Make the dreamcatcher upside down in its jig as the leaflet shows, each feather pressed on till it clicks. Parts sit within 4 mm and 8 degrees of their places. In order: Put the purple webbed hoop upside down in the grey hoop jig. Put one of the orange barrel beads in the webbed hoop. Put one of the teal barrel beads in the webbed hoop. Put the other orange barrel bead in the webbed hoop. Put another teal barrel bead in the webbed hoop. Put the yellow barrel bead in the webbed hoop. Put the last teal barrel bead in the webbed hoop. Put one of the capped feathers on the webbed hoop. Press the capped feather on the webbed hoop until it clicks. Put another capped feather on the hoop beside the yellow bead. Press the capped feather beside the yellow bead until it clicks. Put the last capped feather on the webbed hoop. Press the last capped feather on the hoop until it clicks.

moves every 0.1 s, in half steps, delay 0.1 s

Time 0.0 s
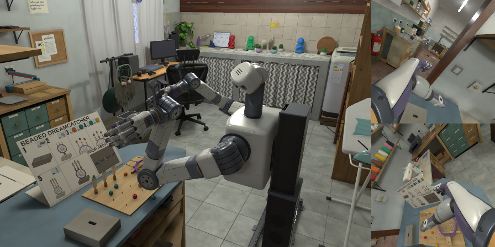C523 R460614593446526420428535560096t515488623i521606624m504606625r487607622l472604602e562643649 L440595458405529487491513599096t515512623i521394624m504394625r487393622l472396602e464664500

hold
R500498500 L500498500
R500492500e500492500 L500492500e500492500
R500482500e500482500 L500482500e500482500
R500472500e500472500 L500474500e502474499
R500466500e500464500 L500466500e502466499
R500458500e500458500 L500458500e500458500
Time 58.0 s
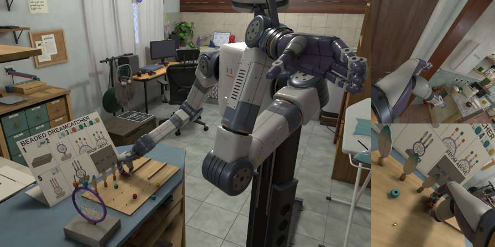C523 R426688542492599511412488546018t515528624i524559626m506563625r490541566l479539559e505625587 L549525355463530412410512542096t515512623i521394624m504394625r487393622l472396602e525594397

Rt500505500i500494500m500495500
Rt501500500i500494500m500498500
Rt501505499i499498499
Rt501509498i498497498m500497498r500500498l500501499
Rt502513496i498497497m500495497r500500497l501500497
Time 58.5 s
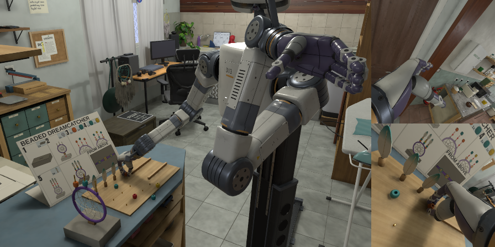C523 R426688542492599511412488546012t514529625i524553626m506559625r490541566l479539559e505625587 L548525355463530412410513542096t515512623i521394624m504394625r487393622l472396602e525594397

Ri499496498l501501497
R498492501t502513497i499494498m499494498r500500497
R503476498t501512497i499493498r500500497l500500498
R514466485l500500498
R528462467r500500497l500500498e500502497
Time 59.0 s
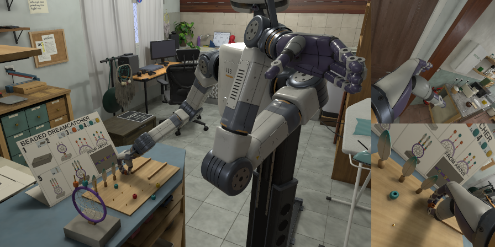C523 R426685542492599511412488546010t515532624i524554626m506558625r490540561l479539555e505624588 L548525355463530412410513542096t515512623i521394624m504394625r487393622l472396602e525594397

R544454448e502510486
R550448436r500500497l500501498e504516478
R549452435502494499500e502516476
R543458439502488499500e499512481
R535464450500476500500r499501498l500501499e496500498
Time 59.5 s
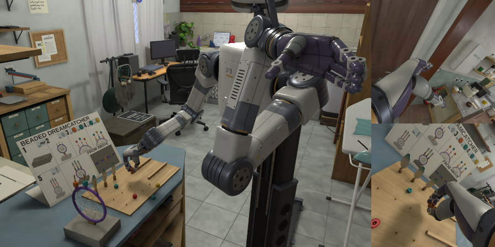C523 R438673527492599512411488544009t514532624i524554626m506558625r491540558l479540552e506627584 L548525355463530412410513542096t515512623i521394624m504394625r487393622l472396602e525594397

R530470456500466500500e494490512
R525472460500464500500e490484517
R523472461499464498500r500502499l500501499e487484517
R519472459499462498500
R517472458500462500500
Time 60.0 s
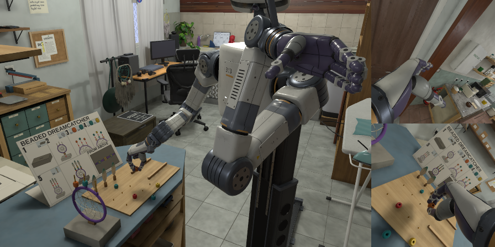C523 R445665516489599509402488515009t514532624i524554626m506558625r490542556l478542551e504625586 L548525355463529412410513542096t515512623i521394624m504394625r487393622l472396602e525594397

R515470457500462500500
R515470457500462500500
R513470456499462498500
R510470456499462498500
R506470454498462501500
